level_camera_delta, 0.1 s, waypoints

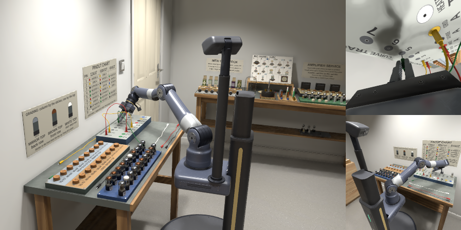R -336 682 2079, -47 75 -47, 71 -1 -71, 10. Base. Camera 767, 1 29 96, 100 -3 0

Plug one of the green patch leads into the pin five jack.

R500504496500500500490 B500500500
